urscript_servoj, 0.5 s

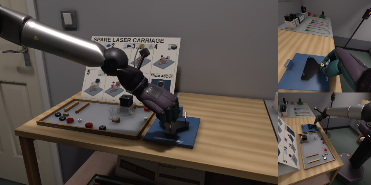R joints -28 76 -71 98 77 25 41, 591 -264 74, 44 -5 -90, -11 -99 0, 2, tips 16 34 124, 16 59 125, 7 44 67, -10 41 60, -21 40 54. Torso joints 724. Camera -26 -503 388, 83 46 -33, 48 -88 -2
servoj([-0.4869, 1.3229, -1.2382, 1.7070, 1.3400, 0.4420, 0.7078])
rq_move(249)
set_thumb([0.016, 0.034, 0.124])
set_index([0.016, 0.059, 0.125])
set_middle([0.007, 0.044, 0.067])
set_ring([-0.010, 0.041, 0.060])
set_little([-0.021, 0.040, 0.054])
set_torso([0.724])

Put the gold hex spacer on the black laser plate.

servoj([-0.4790, 1.3511, -1.2167, 1.7000, 1.3791, 0.4242, 0.6937])
rq_move(255)
set_thumb([0.017, 0.037, 0.123])
set_index([0.016, 0.054, 0.124])
set_ring([-0.010, 0.042, 0.059])
set_little([-0.021, 0.041, 0.053])
